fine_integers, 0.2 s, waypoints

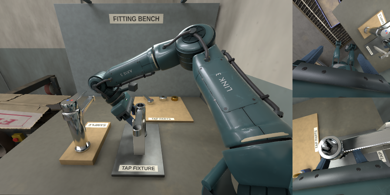R 426 -259 81, -38 -49 -79, -80 60 1, 63. L 391 143 336, 0 0 -100, 0 -100 0, 110. Base. Head -36 26. Camera 104 -54 370, 73 -53 -43, -59 -81 0
42586,-25876,8080,11251,-22490,3802,6268,39149,14301,33615,31404,10,25,11000,0,0,0,-6295,4452

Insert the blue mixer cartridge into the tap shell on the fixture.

42825,-25557,8581,11236,-22500,3726,6269,39133,14266,33645,31409,5,28,11000,15,-29,-5,-6288,4452
